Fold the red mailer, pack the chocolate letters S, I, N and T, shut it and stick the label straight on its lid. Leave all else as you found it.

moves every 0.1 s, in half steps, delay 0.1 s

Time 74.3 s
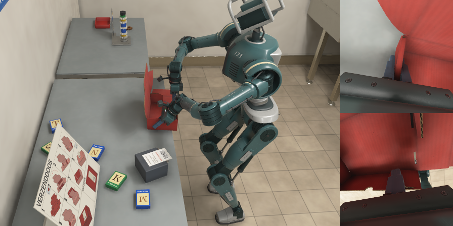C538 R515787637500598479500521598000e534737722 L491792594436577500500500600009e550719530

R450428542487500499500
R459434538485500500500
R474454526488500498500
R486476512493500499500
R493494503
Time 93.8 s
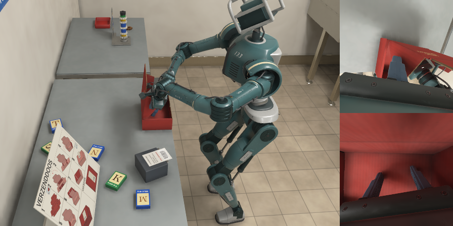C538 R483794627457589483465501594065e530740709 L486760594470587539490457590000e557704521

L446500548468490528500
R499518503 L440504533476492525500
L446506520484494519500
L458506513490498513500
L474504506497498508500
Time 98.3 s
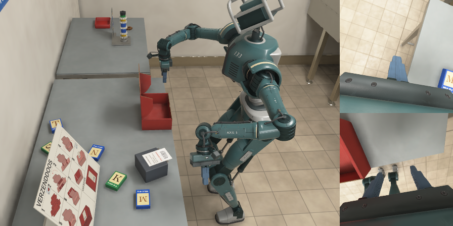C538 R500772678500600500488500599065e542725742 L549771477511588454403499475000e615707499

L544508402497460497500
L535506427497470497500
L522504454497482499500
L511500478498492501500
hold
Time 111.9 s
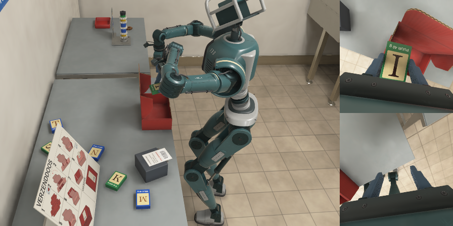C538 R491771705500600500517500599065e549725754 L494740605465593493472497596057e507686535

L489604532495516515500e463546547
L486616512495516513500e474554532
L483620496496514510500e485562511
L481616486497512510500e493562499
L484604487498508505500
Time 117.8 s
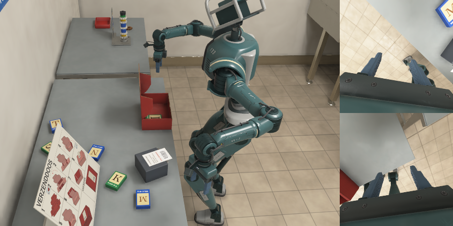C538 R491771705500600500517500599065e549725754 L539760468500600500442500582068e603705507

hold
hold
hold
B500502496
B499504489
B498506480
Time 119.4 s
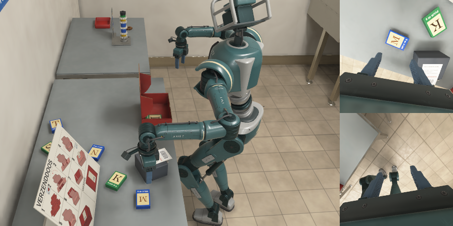C538 R526771720500600500552500586065e595725746 L484759482500600500476500597068e561705494

B492525417
B492526415
B491526414
B491526414
B491526413
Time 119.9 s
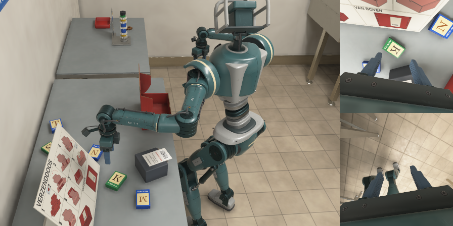C538 R557771721500600500575500566065e630725725 L444760507500600500506500600068e523705496

B492525415
B492525417
B492524420
B492523424
B492521429
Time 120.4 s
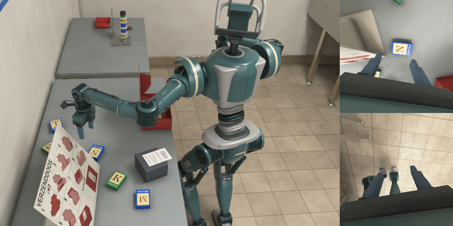C538 R586771713500600500591500541065e658725695 L415760543500600500536500593068e486705509

B493520433
B494518439
B494517445
B495514453
B495512459
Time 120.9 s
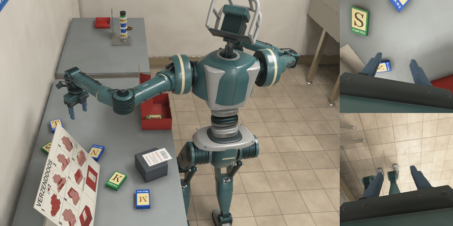C538 R606771702500600500598500519065e672725667 L401760574500600500556500583068e461705526

B496509467
B497507474
B498505483
B499503491
hold
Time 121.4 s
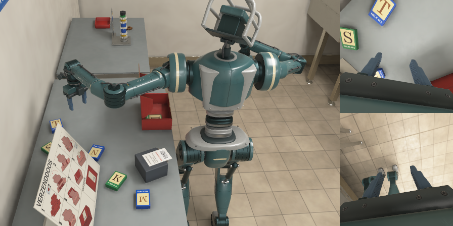C538 R614771696500600500600500509065e677725652 L397760589500600500564500577068e451705536

hold
L499500498500500500508
L493506488501500502500
L484512472503498503500
L470522448505498507500
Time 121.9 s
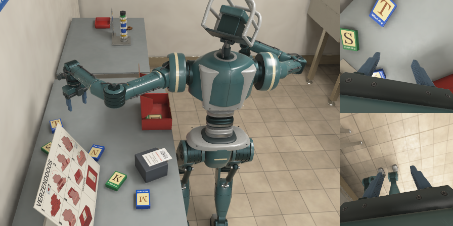C538 R614771696500600500600500509065e677725652 L396760587499600500564500577076e451705536

L457530427508498510500
L448536411510498513500
L444538406510496513500
L444540406510496513500
L444540406510496513500
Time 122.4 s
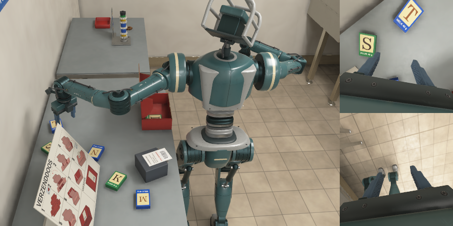C538 R614771696500600500600500509065e677725652 L384769567490599508562500579076e457709531

L446538410510496513500
L451534416507496512500
L462526438506498508500
L475516460503500507500
L489506483502500504500
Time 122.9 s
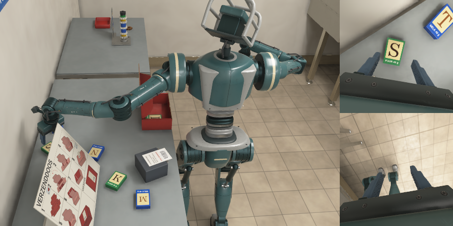C538 R614771696500600500600500509065e677725652 L372777546480597515560500580076e458716531

L497502493
hold
hold
L498516505
L496534510
L490556517
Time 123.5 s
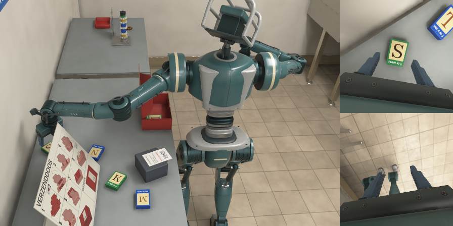C538 R614771696500600500600500509065e677725652 L371779545479597515560500580076e457718532

L487570516
L488564513
L490546508
L495522504
hold
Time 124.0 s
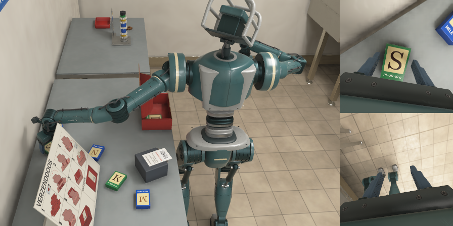C538 R614771696500600500600500509065e677725652 L369794549479597515560500580076e453725538

L500500500
L500500500500498500497
L500500500
L500500500500500500497
hold
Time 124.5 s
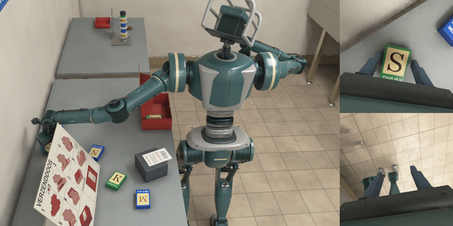C538 R614771696500600500600500509065e677725652 L369795549479597515559500581073e453725538

L500500500500500500497
hold
L500500500500500500497
hold
L500500500500500500497
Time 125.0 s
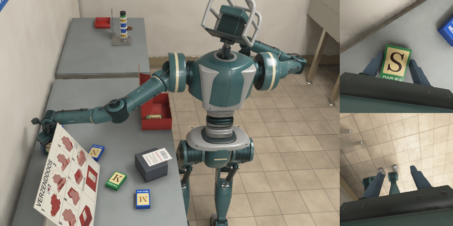C538 R614771696500600500600500509065e677725652 L369795549479597515559500581064e453725538

hold
L500500500500500500497
hold
L500500500500500500497
hold
hold
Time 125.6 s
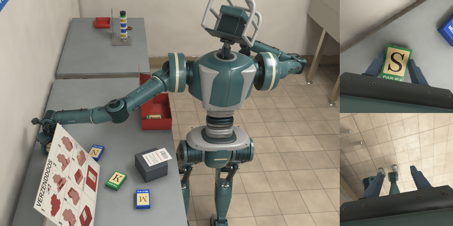C538 R614771696500600500600500509065e677725652 L369795549479597515559500581057e453725538

hold
L500484500
L503466501
L510456509
L521456520497500499500
L543462541497502497500
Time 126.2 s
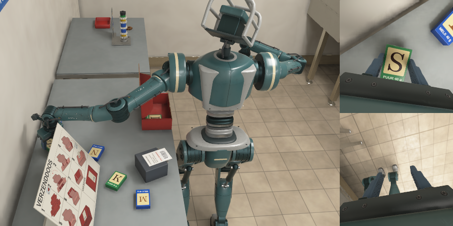C538 R614771696500600500600500509065e677725652 L370788550479597515559500581057e454723536

L564466562495502493500
L579468576495502493500
L583466583494502492500e526478474
L586464584496502491500
L587464585496502491500
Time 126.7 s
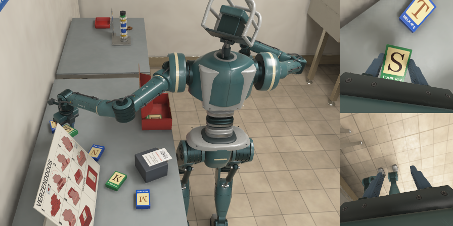C538 R614771696500600500600500509065e677725652 L388779568484598510561501579057e462716528

L589466585494502492500
L589466585494502492500
L587466585494502492500e485484511
L588464587494502490500e475488519
L587464585495502489500e469492526
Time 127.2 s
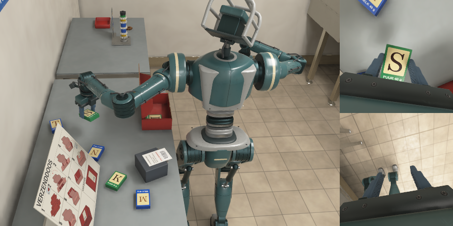C538 R614771696500600500600500509065e677725652 L410770589491599505562501578057e462709527

L586466584496504491500e465494531
L584466584494504492500
L579468578494502492500
L561476559
L539484538498500496500
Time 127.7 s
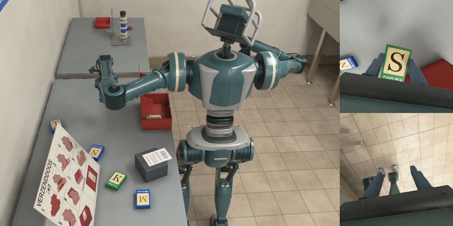C538 R614771696500600500600500509065e677724652 L432761610498600500564501577057e452707536

L518492518
hold
hold
hold
B500500501
B501498506
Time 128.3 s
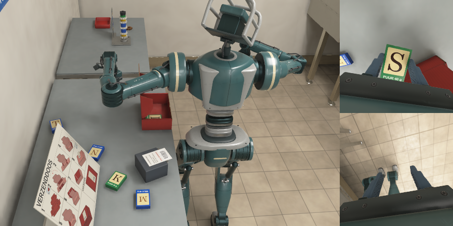C538 R614771696500600500600500509065e677724652 L435760614499600500564500577057e449706540

B502496515
B503493524
B504491532
B505489539
B506487546
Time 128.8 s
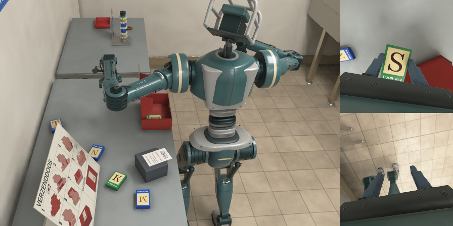C538 R608771701500600500599500517065e674724660 L436760605499600500558500582057e454706534

B507485553
B508483560
B509482565
B510481570
B511480574
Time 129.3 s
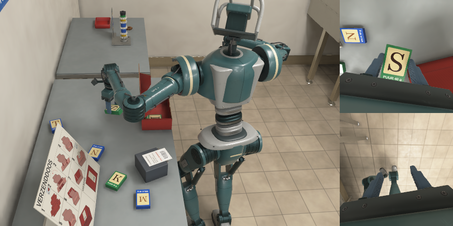C538 R590771712500600500593500537065e664724684 L442760582499600500539500592057e473706517

B511478579
B511477581
B512477584
B513477585
B513476586
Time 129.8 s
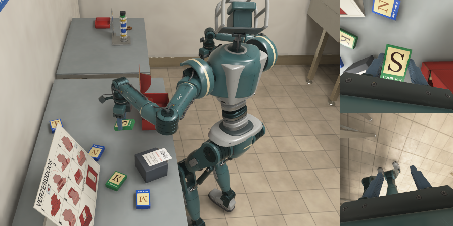C538 R561771720500600500578500562065e641724715 L457759553499600500511500599057e505706500

B512476588
B512477586
B512477584
B512477582
B511478579
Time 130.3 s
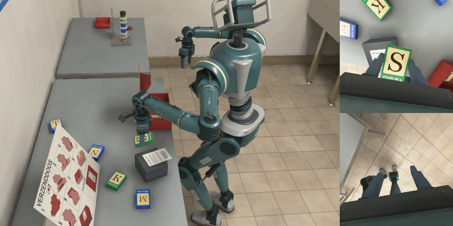C538 R529771720500600500555500583065e606724739 L482760529500600500480500598057e544706493

B511479576
B510481570
L500500500 B509482566
B508484560
B507485554
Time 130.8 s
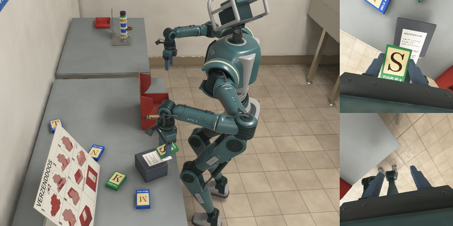C538 R504771712500600500532500595065e572724751 L507760515500600500455500589057e577706497

B506487546
B505489539
B504491532
B503493524
B502495517
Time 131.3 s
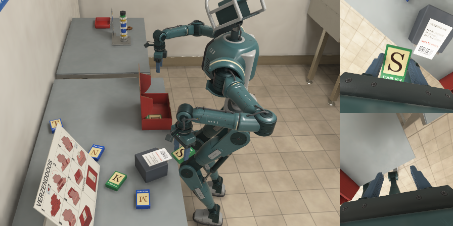C538 R491771704500600500517500599065e551724753 L523760510500600499442500582057e597706503

hold
hold
hold
hold
L495494515
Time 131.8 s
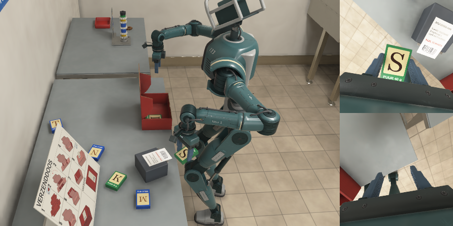C538 R489771703500600500515500599065e547724753 L526760510500600499441500581057e600706505

L490486534499502498500
L482474566499506498500
L474466590499508498500
L472466606499510498500e424502477
L472470615501510497500e406504476
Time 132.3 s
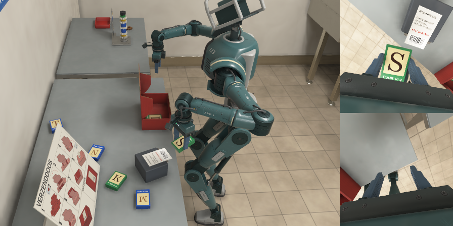C538 R489771703500600500515500599065e547724753 L521754525501600498444502583057e593705502

L472474617500510500500e390500480
L473478619500512500500
L475486618501512502500
L476492620502512504500
L476500620500512504500
